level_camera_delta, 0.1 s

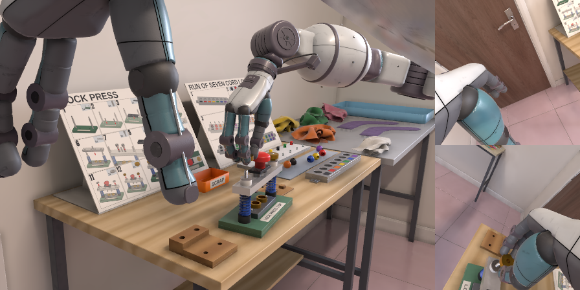R 66 216 799, 0 100 0, -66 0 -75, 20, tips 21 38 153, 34 78 155, 9 79 154. L -87 80 268, 0 100 0, 88 0 -47, 119, tips 22 14 152, 30 -130 154, 6 -130 154. Base. Camera 387, 0 24 97, 100 -2 0

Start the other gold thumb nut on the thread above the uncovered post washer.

R501508494500499500485t501515496i499493498m499492497 L501500500 B500500500
